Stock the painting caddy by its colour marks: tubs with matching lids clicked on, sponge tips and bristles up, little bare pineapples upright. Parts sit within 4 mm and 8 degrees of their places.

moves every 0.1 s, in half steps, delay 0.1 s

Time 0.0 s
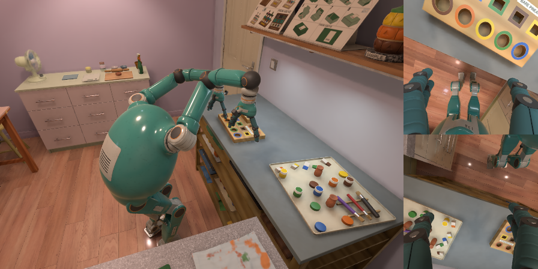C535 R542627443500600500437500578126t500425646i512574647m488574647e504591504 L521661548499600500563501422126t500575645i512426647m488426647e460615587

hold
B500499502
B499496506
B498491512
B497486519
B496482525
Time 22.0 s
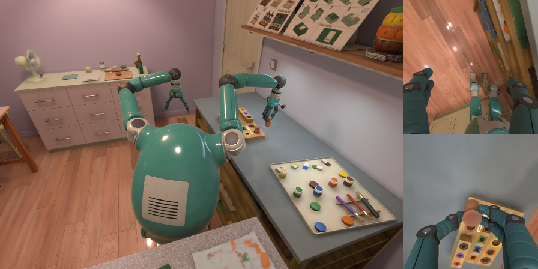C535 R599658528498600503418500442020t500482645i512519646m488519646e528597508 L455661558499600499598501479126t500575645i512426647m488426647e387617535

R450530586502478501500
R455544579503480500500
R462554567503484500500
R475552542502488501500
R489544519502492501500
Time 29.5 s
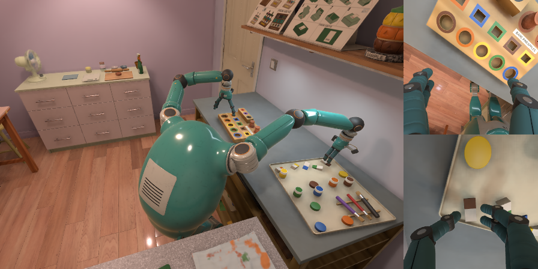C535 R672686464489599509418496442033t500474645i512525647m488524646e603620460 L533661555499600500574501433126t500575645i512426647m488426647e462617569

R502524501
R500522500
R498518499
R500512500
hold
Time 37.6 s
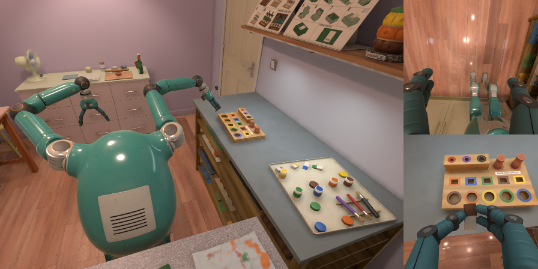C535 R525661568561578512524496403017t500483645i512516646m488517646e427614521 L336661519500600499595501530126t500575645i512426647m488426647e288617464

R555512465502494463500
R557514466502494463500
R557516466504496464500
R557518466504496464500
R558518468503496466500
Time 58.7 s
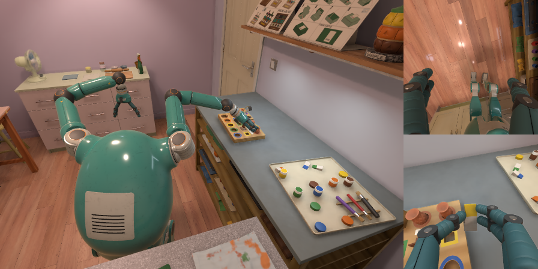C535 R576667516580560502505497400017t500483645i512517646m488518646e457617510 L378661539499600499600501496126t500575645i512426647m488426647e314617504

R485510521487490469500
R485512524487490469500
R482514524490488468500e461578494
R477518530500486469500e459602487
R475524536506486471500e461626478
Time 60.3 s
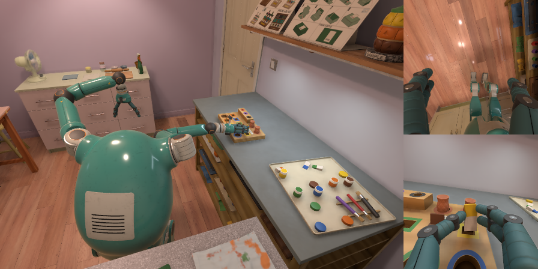C535 R567677530597510520522478405017t500483645i512517646m488518646e438675499 L378661539499600499600501496126t500575645i512426647m488426647e314617504

R502512504500504500500
R509514505
R512512505
R509510505502500501500
R502506501507500501500
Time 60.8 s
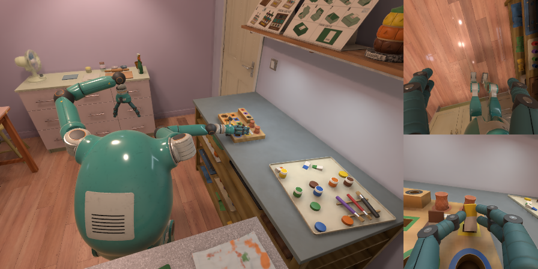C535 R568680530598510517519479404017t500483645i512517646m488518646e438671501 L378661539499600499600501496126t500575645i512426647m488426647e314617504

R498506499513500503500
R498508496517500504500
R502510494519500505500
R502510494515500504500
R501508496509500502500
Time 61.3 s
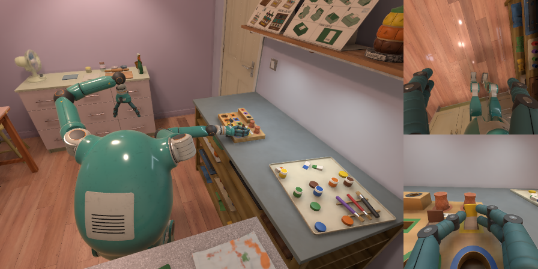C535 R569682530598510519520491402017t500483645i512517646m488518646e439674500 L378661539499600499600501496126t500575645i512426647m488426647e314617504

R495506496504500501500
R493502496
hold
hold
hold
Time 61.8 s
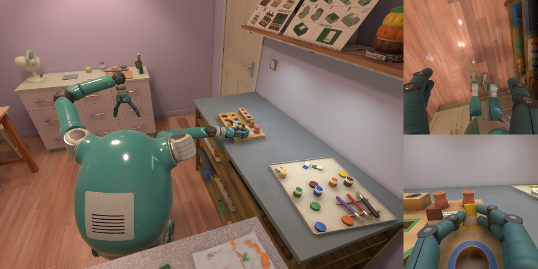C535 R568684529598511519520496402017t500483645i512517646m488518646e438676499 L378661539499600499600501496126t500575645i512426647m488426647e314617504

Rt500501500i500500499m500499500
Rt500496500i500503500m500502500
Rt500492500i500507500m500506500
Rt500491500i500508501m500507500
hold
Ri500503500
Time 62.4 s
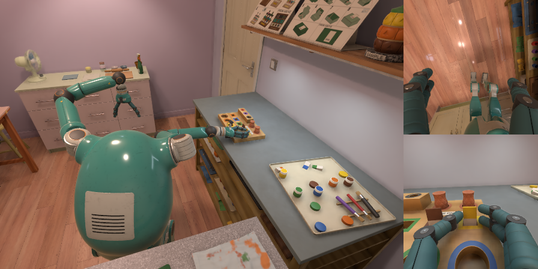C535 R568684529598511519520496402028t500477645i512522646m488522646e438676499 L378661539499600499600501496126t500575645i512426647m488426647e314617504

Rt500499500
hold
R491496498
R477486496
R474464497
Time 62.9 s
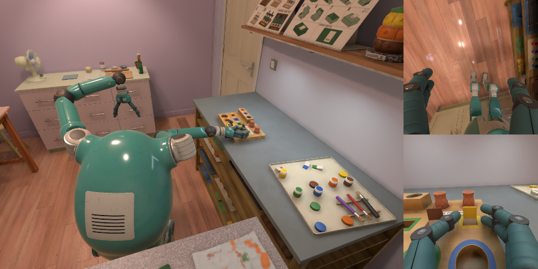C535 R567683529598511519520496402034t500474646i512525646m488525646e438675499 L378661539499600499600501496126t500575645i512426647m488426647e314617504

R486436498
R498416499
R501408498e500450518
R500406500e499440520
R500406500e500438518
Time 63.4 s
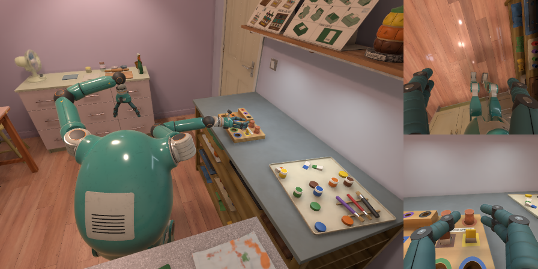C535 R564663528598511519520496402034t500474646i512525646m488525646e434666501 L378661539499600499600501496126t500575645i512426647m488426647e314617504

R501416498e501444514
R501434498e502454510
R500458500e501470506
Re500488503
R500496503
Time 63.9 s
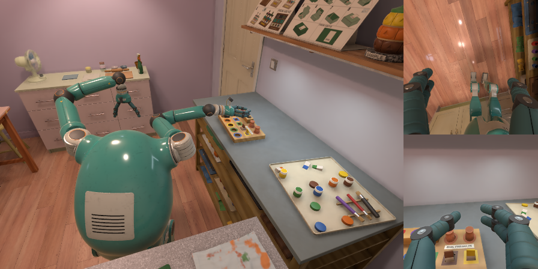C535 R564645528598511519520496402034t500474646i512525646m488525646e434652504 L378661539499600499600501496126t500575645i512426647m488426647e314617504

R500500500
hold
B502499497
B507497488
B515494476
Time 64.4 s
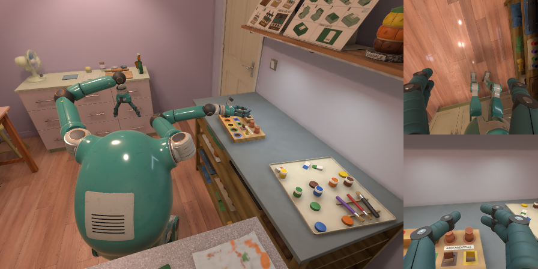C535 R565645527598511518519496402034t500474646i512525646m488525646e434652504 L379661539499600499600501495126t500575645i512426647m488426647e315617505

R505504504500500500500 B523490464
B530486453
B536483443
B540481435
B543480429
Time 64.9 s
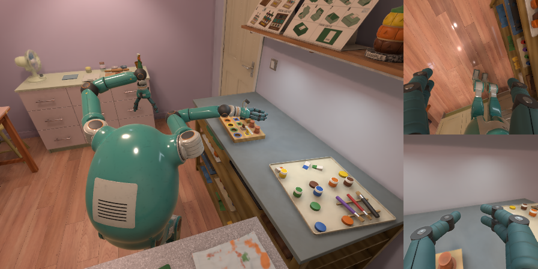C535 R590645515599510501502496400034t500474646i512525646m488525646e455652513 L409661558499600499598501478126t500575645i512426647m488426647e337617531

B545479426
B546478425
B545478425
B544479428
B541480433
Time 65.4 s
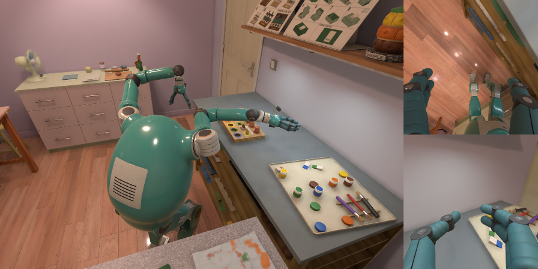C535 R627646485596511473474496404034t500474646i512525646m488525646e495652521 L465661577499600499587501451126t500575645i512426647m488426647e387617571

B536483441
B531486450
B525489460
B518492471
B510496483
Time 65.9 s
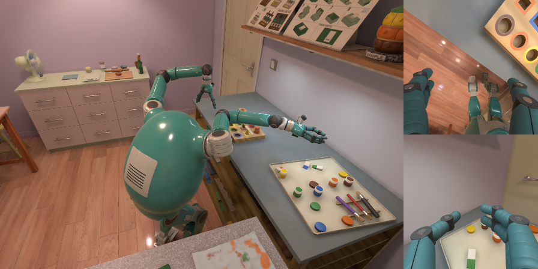C535 R646646458589511455455496411034t500474646i512525646m488525646e527652519 L506661581499600500576501435126t500575645i512426647m488426647e432617592

hold
hold
hold
hold
hold
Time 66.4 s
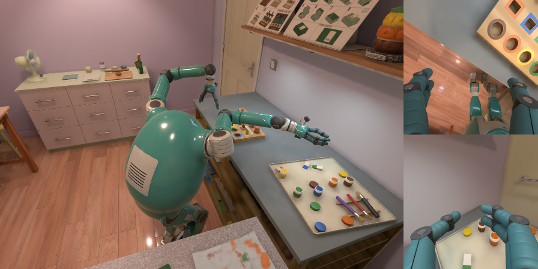C535 R647645455588510454454496411034t500474646i512525646m488525646e531652518 L509661580499600500575501434126t500575645i512426647m488426647e438617593

hold
hold
R500502500507500501500t500501500m500499500
R502504501516500500500
R502508501524502499500
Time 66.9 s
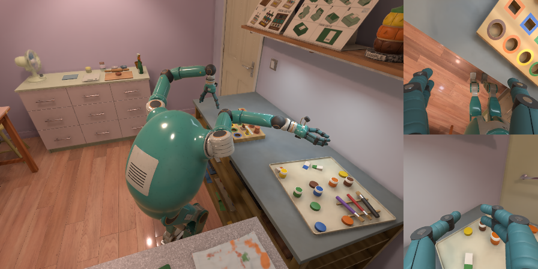C535 R647646455588512454454499411034t500474646i512525646m488525646e531651518 L510661580499600500575501434126t500575645i512426647m488426647e438617594

R502510501531502500500
R503512500534504500500e507448501
R503512500537504499500e508446499
R502512501537504499500e507446498
R501510498536506501500e509444495
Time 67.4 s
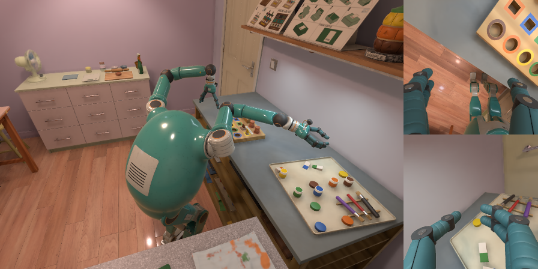C535 R648649456587525457451527417033t500475646i512525646m488524646e533640519 L510661580499600500575501434126t500575645i512426647m488426647e438617594

R502510501537506502500
R502510501537506502500
R503510500536506501500
R503508500536508501500
R503510500536508501500e513444485
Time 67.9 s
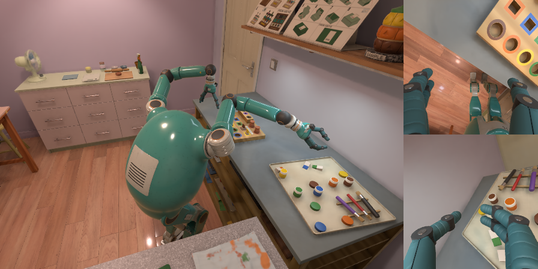C535 R649652456584540464446552434033t500475646i512525646m488524646e535627517 L510661580499600500575501434126t500575645i512426647m488426647e438617594

R502508501536508501500e510448485
R500508500536510501500e513452482
R501508498536510501500
R501506498537510502500
R503508500536510504500
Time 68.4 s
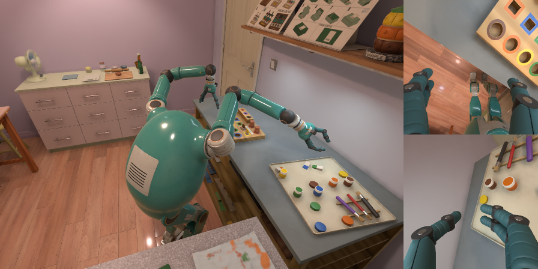C535 R649655456581551472441571460033t500475646i512525646m488524646e539613513 L510661580499600500575501434126t500575645i512426647m488426647e438617594

R503508500534510503500
R501508498534512503500
R501508498536512504500e517472480
R503508500535512505500e517478483
R503508500533512504500e518484484
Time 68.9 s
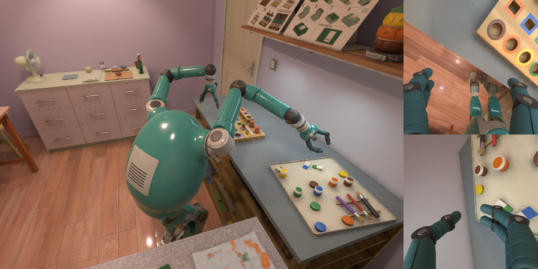C535 R649658456577562483437577492033t500475646i512525646m488524646e543603507 L510661580499600500575501434126t500575645i512426647m488426647e438617594

R500508500535512505500e519496490
R501508498535514505500
R501508498533514504500e520492485
R501506498533514507500e520496488
R501508498533514507500
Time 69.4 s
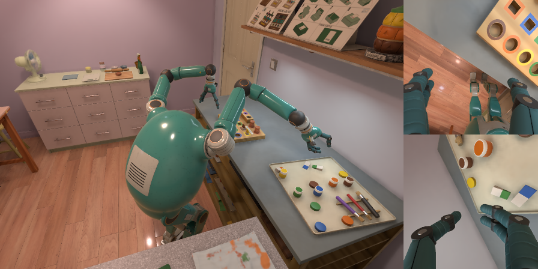C535 R650660456573569494435571525033t500475646i512525646m488524646e548600503 L510661580499600500575501434126t500575645i512426647m488426647e438617594

R503508500533514507500e519486480
R501508498533514507500e521498487
R501508498533514507500e521494484
R503508500532516508500
R503508500532516508500e519486477
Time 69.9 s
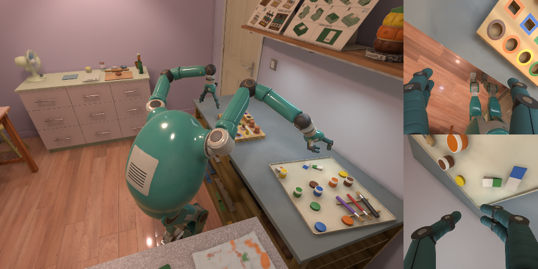C535 R650663456568573507436554555033t500475646i512525646m488524646e554598498 L510661580499600500575501434126t500575645i512426647m488426647e438617594

R501508498532516508500e521502487
R501508498531516510500e523502485
R501508498529516511500
R501508498531516513500
R501508498531516513500e521496478
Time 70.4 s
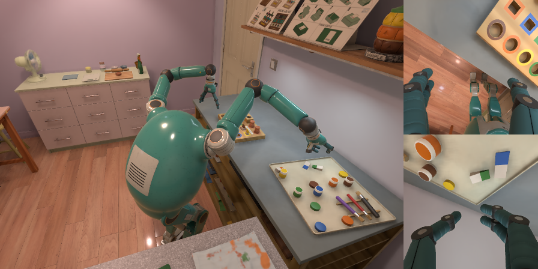C535 R650665456563575518442531575033t500475646i512525646m488524646e560596493 L510661580499600500575501434126t500575645i512426647m488426647e438617594

R503508500531516513500e523510488
R503510500529518511500
R501510498528518513500
R500510500528516516500
R501510498528518516500
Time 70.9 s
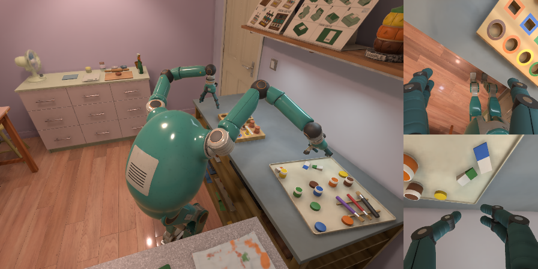C535 R651667456558576531455498589033t500475646i512525646m488524646e566596487 L510661580499600500575501434126t500575645i512426647m488426647e438617594

R503510500527518517500
R503510500526518519500e520510485
R501510498526518519500e520516491
R501512498525518520500
R503512500522518521500
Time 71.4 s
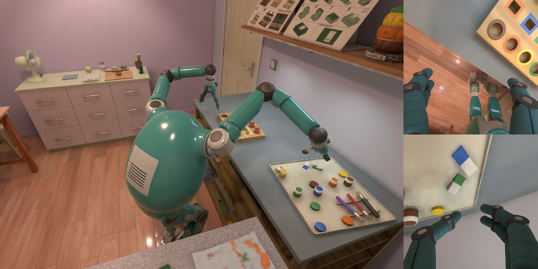C535 R651670456551576541474468591033t500475646i512525646m488524646e571596481 L510661580499600500575501434126t500575645i512426647m488426647e438617594

R503512500521520522500
R502512501519520524500
R502514501515520526500
R503514500511520527500
R503514500505520528500
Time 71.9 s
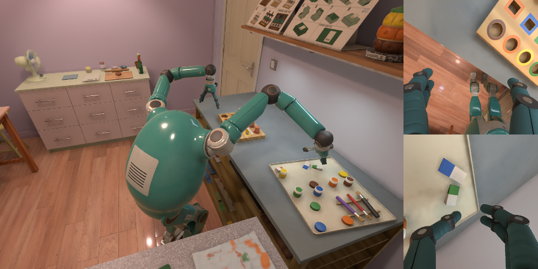C535 R651674456542579545501450586033t500475646i512525646m488524646e576597476 L510661580499600500575501434126t500575645i512426647m488426647e438617594

R502516501498520530500
R503516503490520528500
R503514503481518526500
R502514504476518522500
R502514504472516518500
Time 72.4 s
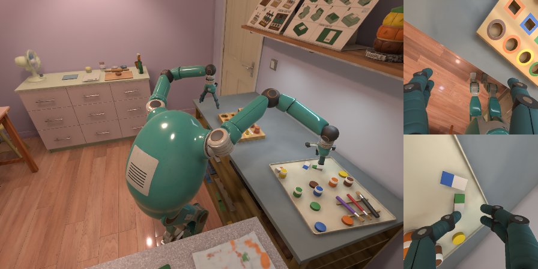C535 R652678456527591532529461587033t500475646i512525646m488524646e578603479 L510661580499600500575501434126t500575645i512426647m488426647e438617594

R502514504470514514500
R502512504470514511500
R500508503482508506500
hold
R500500497500500500500
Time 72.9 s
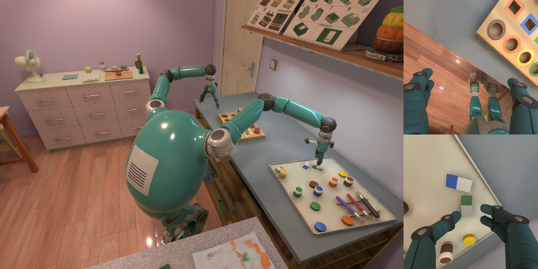C535 R652681457520598508541484590033t500475646i512525646m488524646e576613488 L510661580499600500575501434126t500575645i512426647m488426647e438617594

R500500500
R500502500499502502500
R500508503489508504500
R500512503481514507500
R502514504485516508500
